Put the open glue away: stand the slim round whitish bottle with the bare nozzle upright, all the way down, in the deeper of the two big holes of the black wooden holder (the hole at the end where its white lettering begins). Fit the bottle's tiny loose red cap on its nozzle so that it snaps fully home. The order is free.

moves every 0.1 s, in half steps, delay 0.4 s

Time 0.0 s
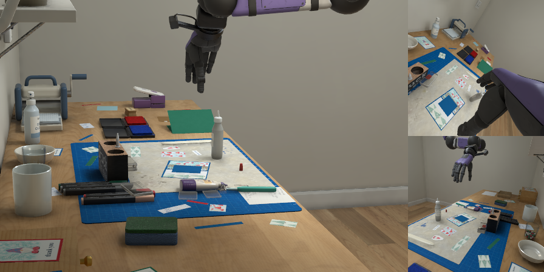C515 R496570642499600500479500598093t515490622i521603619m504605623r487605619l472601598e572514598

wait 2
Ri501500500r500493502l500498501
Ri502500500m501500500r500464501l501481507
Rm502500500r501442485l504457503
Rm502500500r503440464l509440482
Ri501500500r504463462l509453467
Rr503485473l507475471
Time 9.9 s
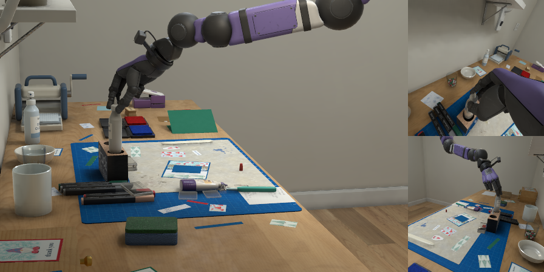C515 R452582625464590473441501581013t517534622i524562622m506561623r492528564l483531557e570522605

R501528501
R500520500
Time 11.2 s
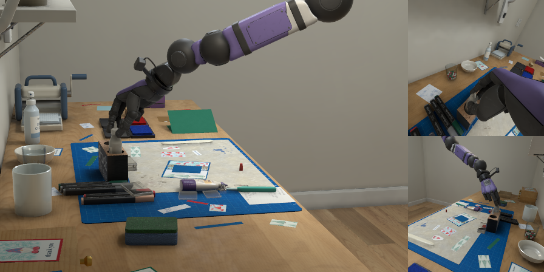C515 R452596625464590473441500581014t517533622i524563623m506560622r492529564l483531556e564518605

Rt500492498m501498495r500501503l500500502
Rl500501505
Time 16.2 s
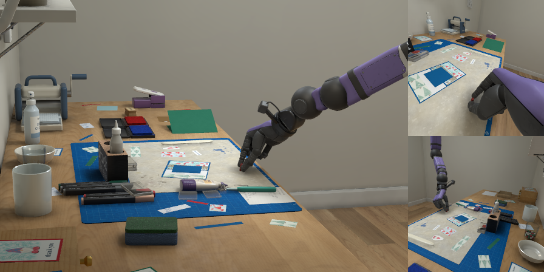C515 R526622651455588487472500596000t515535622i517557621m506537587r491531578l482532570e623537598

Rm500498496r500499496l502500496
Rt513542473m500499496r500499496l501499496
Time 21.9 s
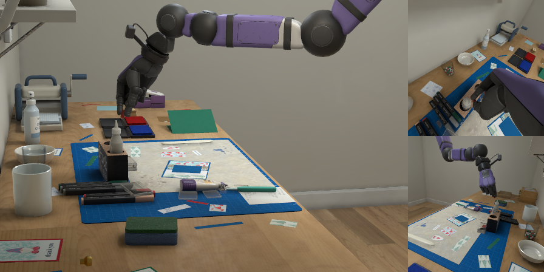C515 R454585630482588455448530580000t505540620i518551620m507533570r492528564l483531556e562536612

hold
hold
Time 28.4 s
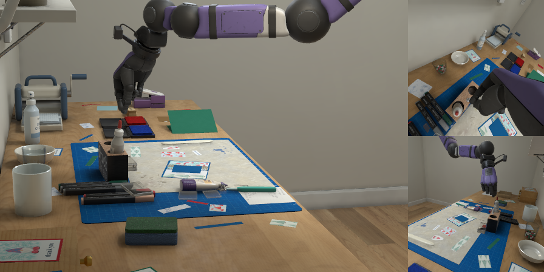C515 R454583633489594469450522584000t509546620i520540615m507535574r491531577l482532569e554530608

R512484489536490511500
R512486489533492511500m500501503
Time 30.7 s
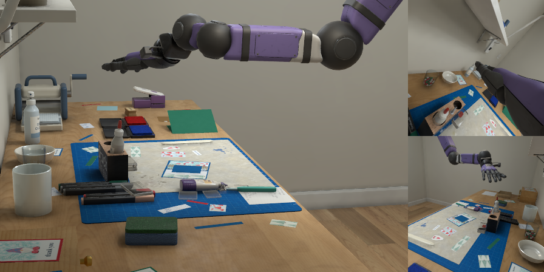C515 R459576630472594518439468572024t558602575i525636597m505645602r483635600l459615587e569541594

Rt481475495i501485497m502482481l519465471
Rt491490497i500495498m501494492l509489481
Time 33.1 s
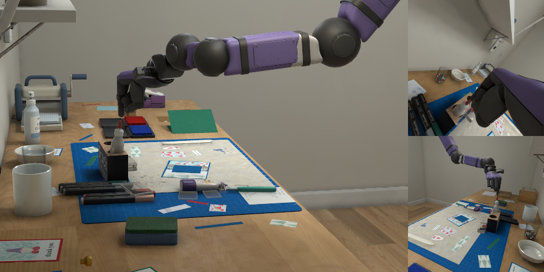C515 R456585621472594518439468572000t521545580i518549619m506537587r491531578l481532571e566539590

R501500501
Ri500501500
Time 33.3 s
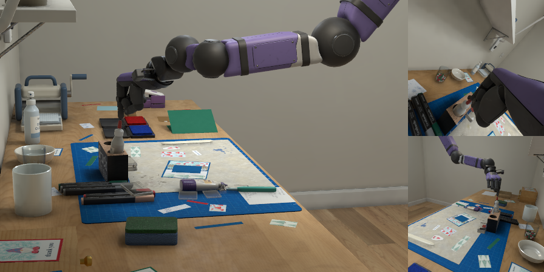C515 R456586621472594518439468572000t521545580i518549619m506537587r491531578l481532571e566539590

hold
hold
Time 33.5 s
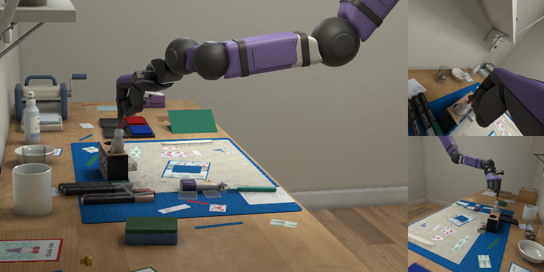C515 R456587621472594518439468572000t521545580i518549619m506537587r491531578l481532571e566539590

Ri499502501
Ri499503501
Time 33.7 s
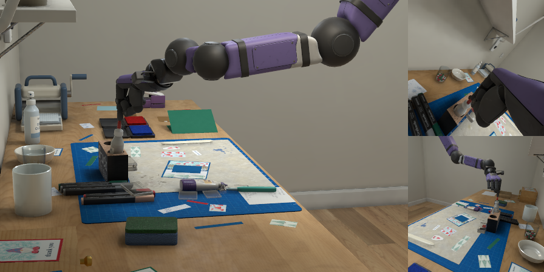C515 R456587621472594518439468572000t521545580i518549619m506537587r491531578l481532571e566539591

hold
R499502501i500499500
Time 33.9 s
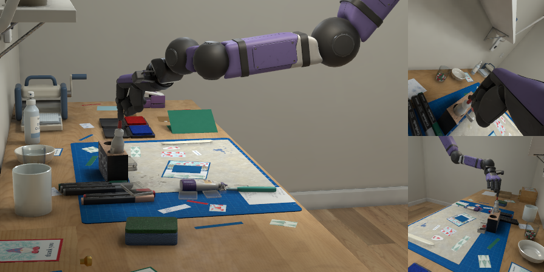C515 R456587621472594518439468572000t521545580i518550619m506537587r491531578l481532571e566539591

R499504504499500501500i500500501
R495504509i500499500
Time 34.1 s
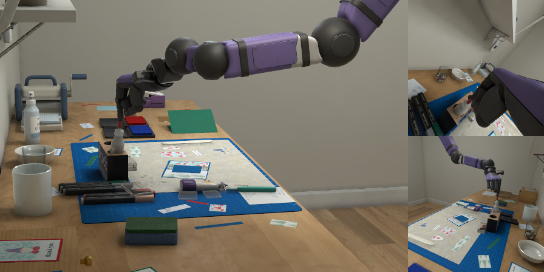C515 R456587621472594518439468572000t521545580i518550619m506537587r491531578l481532571e566539591

R494504513i501497499
R491504513i501496499
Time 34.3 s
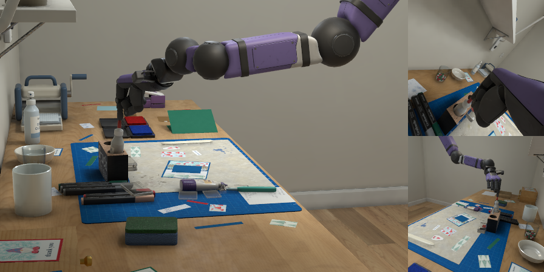C515 R456587621472594518439468572000t521545580i517552620m506537587r491531578l481532571e566539591

R491504513
R492504512i500498499
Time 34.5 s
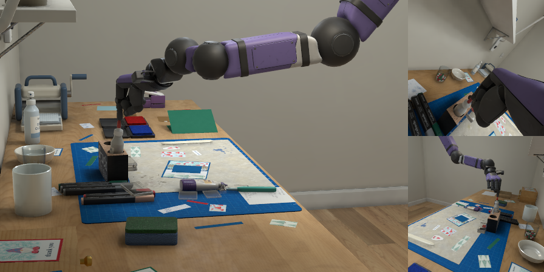C515 R455587621472594518439468572000t521545580i517552620m506537587r491531578l481532571e566539591

R493504507
hold
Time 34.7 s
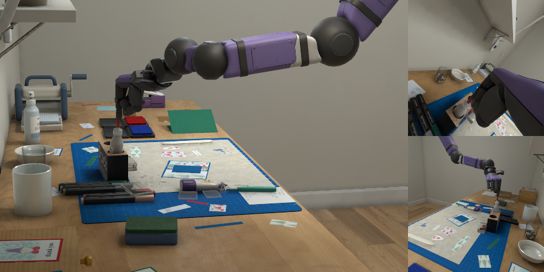C515 R455587622471594517439468573000t521545580i518551620m506537587r491531578l481532571e566539591

R500504500
R501504501i500501500
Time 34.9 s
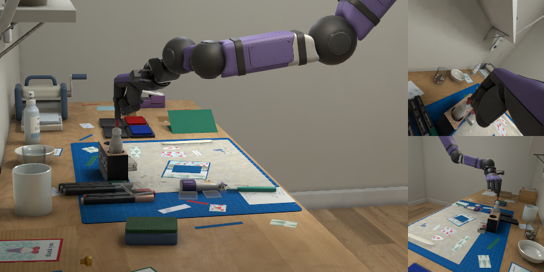C515 R454587624471594517439468573000t521545580i518549619m506537587r491531578l481532571e565538592

Ri499502501
Ri499503501
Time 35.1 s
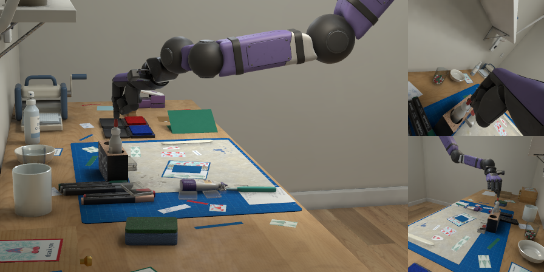C515 R453587625471594517439468573000t521545580i518548619m506537587r491531578l481532571e564538592

hold
Ri500497499
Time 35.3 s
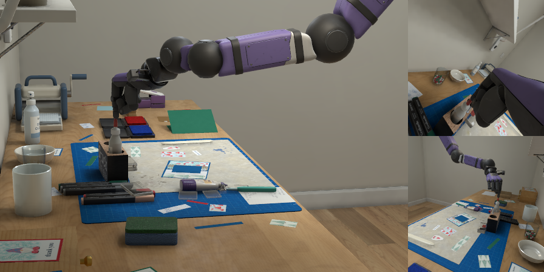C515 R452587625471594517439468573000t521545580i518548618m506537587r491531578l481532571e564538592

hold
R503506500
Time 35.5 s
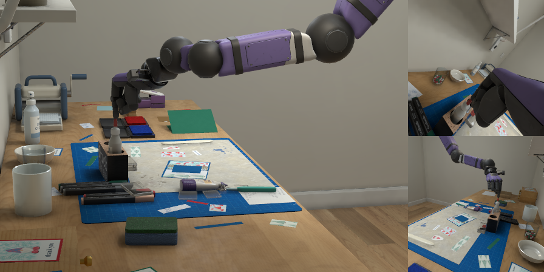C515 R452587625471594517439468573000t521545580i518549619m506537587r491531578l481532571e564538592

R506512500i500498499
R508516500
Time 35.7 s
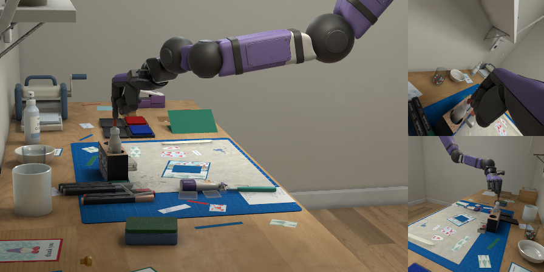C515 R452587625471594517439468573000t521545580i517552620m506537587r491531578l481532571e564538592

R510522498
R511524497i500499499
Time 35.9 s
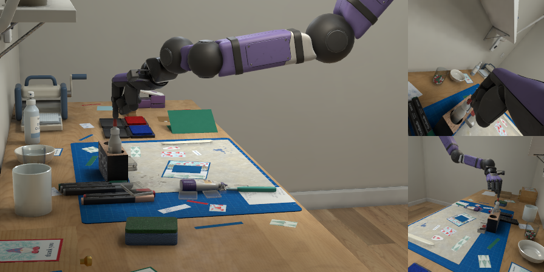C515 R452587625471594517439468573000t521545580i518550619m506537587r491531578l481532571e564538592

R513528498i500500499
R514528499i500499499
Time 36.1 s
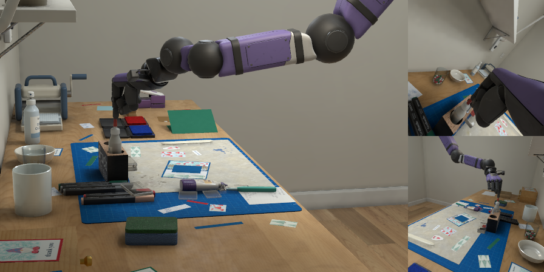C515 R452587625471594518439468573000t521545580i518550619m506537587r491531578l481532571e564538592

Ri501492498
Ri501491497
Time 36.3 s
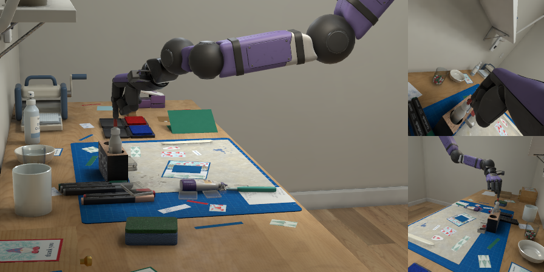C515 R453587625470594518440467573000t521545580i518551619m506537587r491531578l481532571e564538592

Ri502489496
Ri502489496
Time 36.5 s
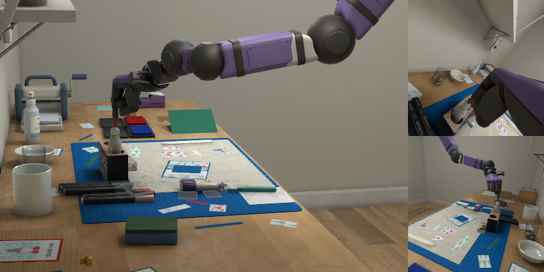C515 R453587625470594518440467573000t521545580i517554620m506537587r491531578l481532571e565538592

Ri502490496
Ri502490496
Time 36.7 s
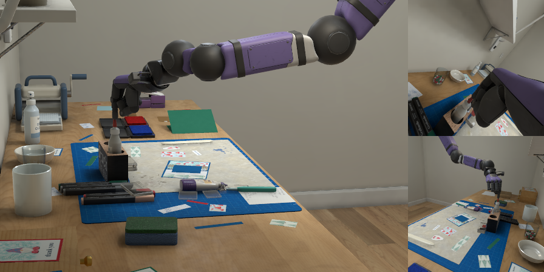C515 R453588625469593518440466572000t521545580i517555620m506537587r491531578l481532571e565539592

Ri501492497
R510524498i501493497
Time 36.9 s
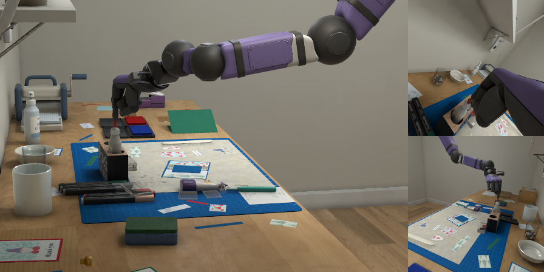C515 R453587625469593518440466572000t521545580i517552620m506537587r491531578l481532571e565539592

R508516500i501495497
R504510501
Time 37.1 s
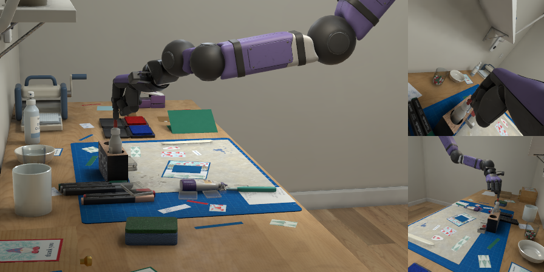C515 R453587625469593518440466573000t521545580i518549619m506537587r491531578l481532571e565539592

R501502501i500499500
R499486501i500501501
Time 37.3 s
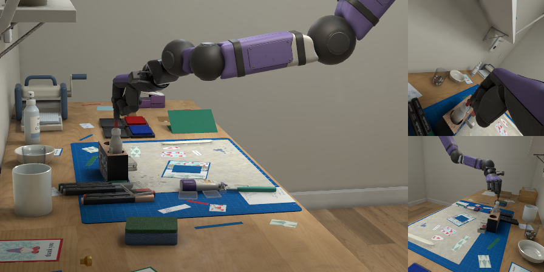C515 R453587625469593518440466573000t521545580i519544617m506537587r491531578l481532571e565539592

R503468503
R512450511i499502501
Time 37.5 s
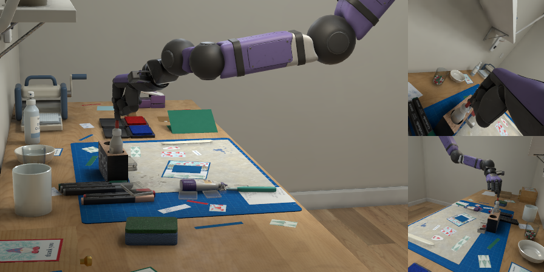C515 R453587625470594517440467573000t521544580i520540615m506537587r491531578l481532571e565538592

R528442523i498507503
R544444532i498507503
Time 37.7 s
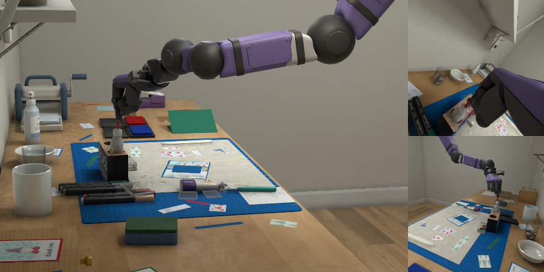C515 R453587625471594517439468573000t521544580i520539614m506537587r491531578l481532571e564538592

R547450534i499505502
R541462529
